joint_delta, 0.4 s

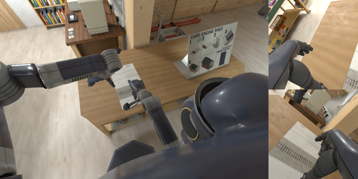R joints 20 -24 -20 121 -9 -37 1, 429 -187 874, 40 -3 -91, 91 -7 41, 72, tips 15 -12 123, 15 105 124, 6 44 75, -9 40 66, -21 39 59. L joints -5 93 -103 79 67 -97 131, 486 -42 961, 0 -9 -100, -71 -70 6, 96, tips 17 11 123, 21 -106 124, 4 -106 125, -13 -107 122, -28 -104 102. Torso joints 600. Base. Camera 95 -32 1448, 48 -24 -84, -45 -89 0

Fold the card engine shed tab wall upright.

R500500500500500500500499t500500500i500500501m500500501r500500500l500499500 L500500500500500500500439t546391454i505465476m500459482r496468482l489484487 B500500500
